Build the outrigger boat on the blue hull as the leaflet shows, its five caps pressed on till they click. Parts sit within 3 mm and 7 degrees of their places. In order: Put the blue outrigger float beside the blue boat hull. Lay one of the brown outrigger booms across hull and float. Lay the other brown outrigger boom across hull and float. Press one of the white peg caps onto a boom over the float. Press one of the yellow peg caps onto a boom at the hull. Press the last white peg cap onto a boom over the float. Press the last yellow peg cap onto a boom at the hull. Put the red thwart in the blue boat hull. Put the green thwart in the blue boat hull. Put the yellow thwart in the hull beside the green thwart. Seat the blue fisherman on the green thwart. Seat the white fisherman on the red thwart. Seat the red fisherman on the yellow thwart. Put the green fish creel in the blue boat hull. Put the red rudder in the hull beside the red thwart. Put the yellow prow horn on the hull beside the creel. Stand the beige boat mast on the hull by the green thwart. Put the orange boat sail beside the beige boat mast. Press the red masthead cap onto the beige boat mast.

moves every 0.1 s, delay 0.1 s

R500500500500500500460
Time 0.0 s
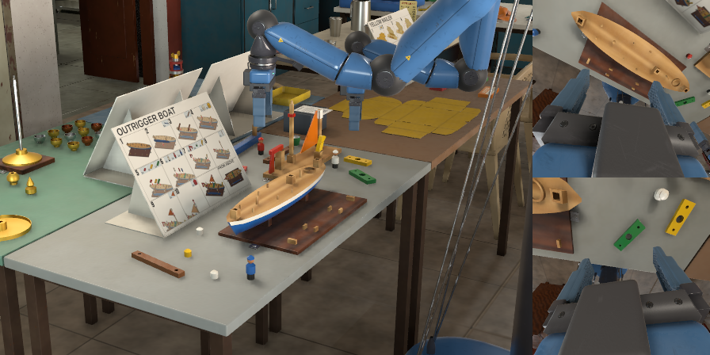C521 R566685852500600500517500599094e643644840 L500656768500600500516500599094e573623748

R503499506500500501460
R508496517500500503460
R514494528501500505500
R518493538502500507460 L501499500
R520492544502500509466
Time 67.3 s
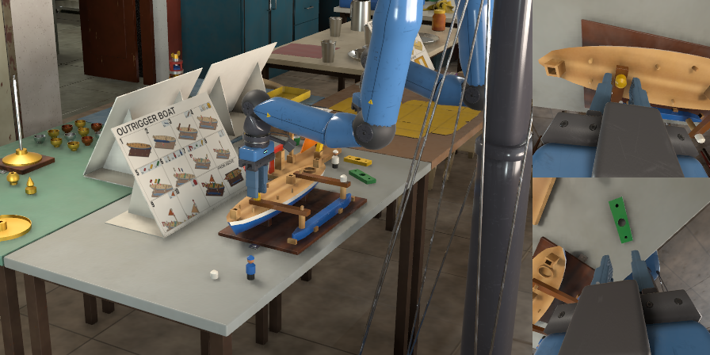C521 R575693846497600508594500534032e640645793 L496701761500600501551500586030e563646716

L486489460
L485496455
L485500453499499499500
L484502453
L484504453499500500500
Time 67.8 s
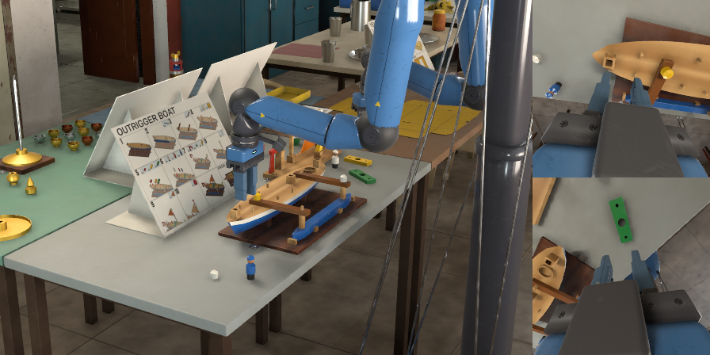C521 R575693846497600508594500534032e640645793 L487697737501600501551499586034e563646713

L485507453499500501496
L485511454
L485515455
L485519457
L486521459
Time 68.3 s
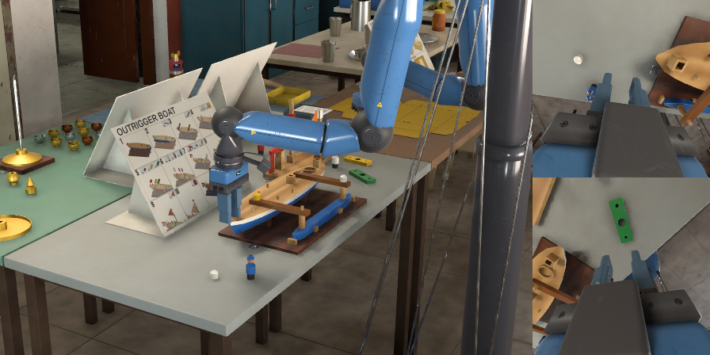C521 R575693846497600508594500534032e640645793 L479703712500600501550499586030e558645710

L487521464
L490520470499501500504
L492517477
L494512484
L497506491
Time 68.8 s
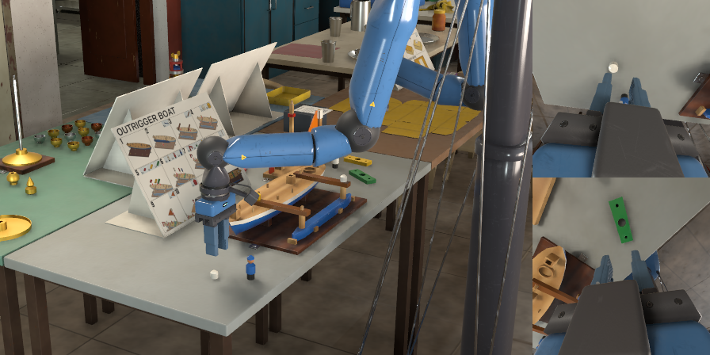C521 R575693846497600508594500534032e640645793 L473714695501600500551499586030e550644707

hold
hold
hold
hold
hold
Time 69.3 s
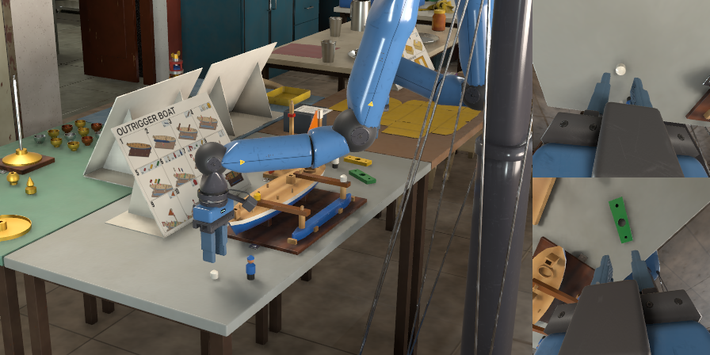C521 R575693846497600508594500534032e640645793 L473715694500600500551500586034e550644707

L498513500
L497526500
L498528500
L499523500
L500513500
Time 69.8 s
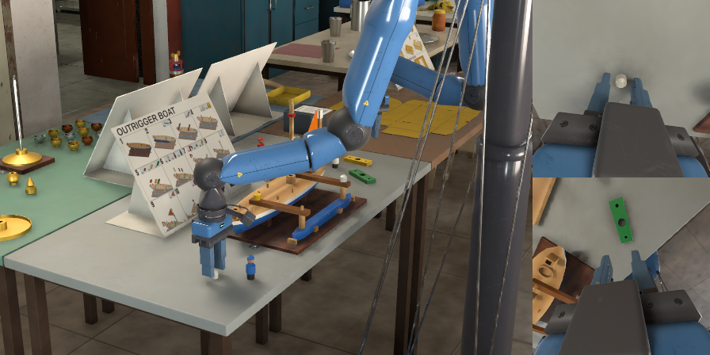C521 R575693846497600508594500534032e640645793 L472726694501600500551500586034e546643706

hold
hold
L500499500500499501474
hold
L500500500500500500500
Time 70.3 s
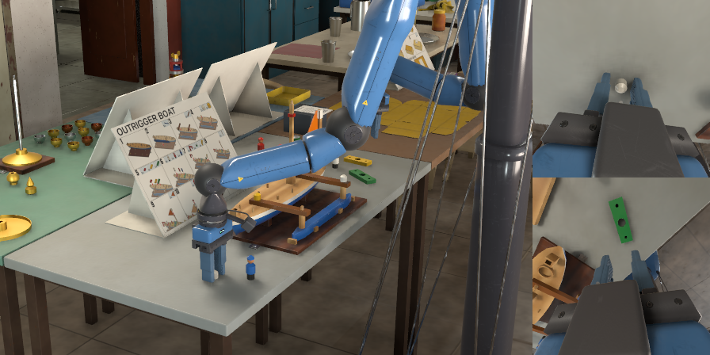C521 R575693846497600508594500534032e640645793 L472727694500600500550500586034e547643706

hold
hold
hold
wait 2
L501488501
L503476503
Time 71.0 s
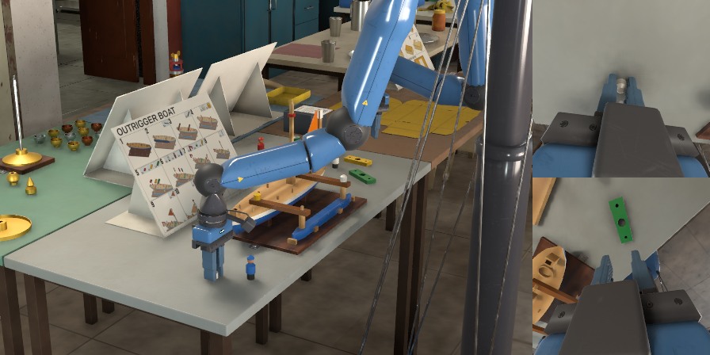C521 R575693846497600508594500534032e640645793 L472726694500600500551500586017e548643706

L510470510
L519467518
L527470526
L532476532
L535482535
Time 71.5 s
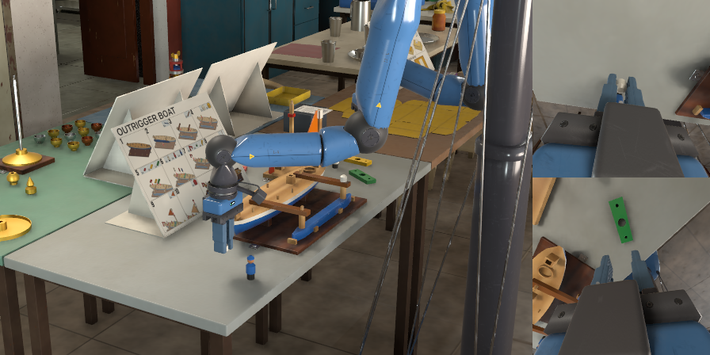C521 R575693846497600508594500534032e639645793 L481710703499600499551501586017e563646710

L537486536
L537487537
L537487537
L537487537
L537487537
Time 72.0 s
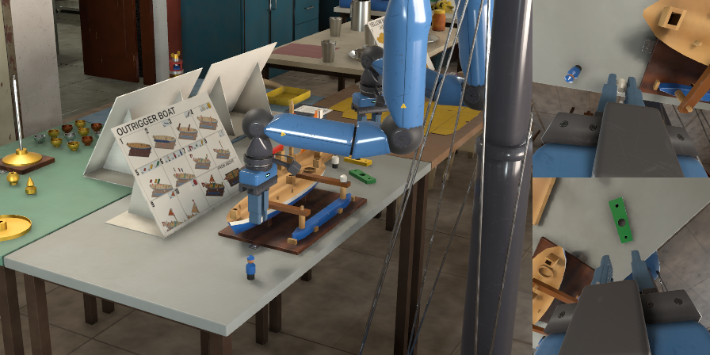C521 R575693846497600508594500534032e640645793 L501702723499600499551501586017e581646708

L537487536
L536488535
L533492533501501499500
L529498529
L518508518
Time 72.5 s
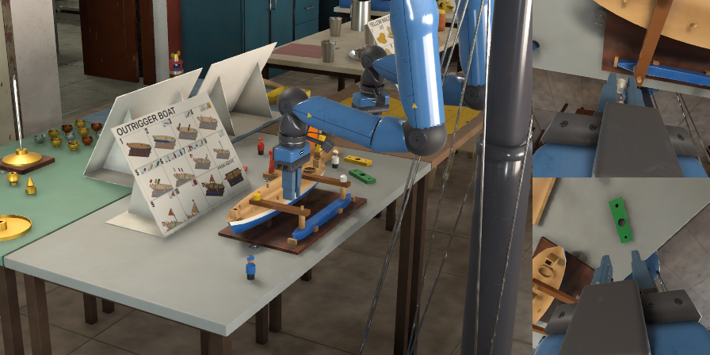C521 R575693846497600508594500534032e639645793 L520696742499600499551501586017e588644699

L508515508
L503512503
hold
L500500500
hold
